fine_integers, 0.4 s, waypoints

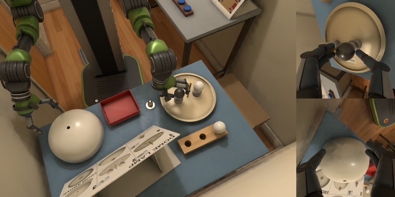R 520 -213 82, 13 20 -97, -86 51 -1, 99, tips 0 -59 146, 12 58 147, -12 58 147. L 526 343 82, 7 57 -82, -9 -82 -57, 51, tips 0 34 145, 12 -34 147, -12 -34 146. Base. Camera 933 168 868, -46 5 -89, 20 98 -5
52026,-21289,8239,-14537,25415,1624,9918,0,-5866,14569,1152,5760,14670,-1151,5764,14682,52553,34290,8219,-25298,1399,-469,5063,0,3388,14478,1151,-3416,14686,-1151,-3356,14634,0,0,0

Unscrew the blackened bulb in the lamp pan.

52055,-21272,8237,-14535,25411,1623,9911,0,-5893,14564,1151,5761,14651,-1151,5760,14670,52340,34470,8218,-21389,14849,-4691,5237,0,3474,14535,1152,-3448,14691,-1152,-3426,14635,-2,-2,-4
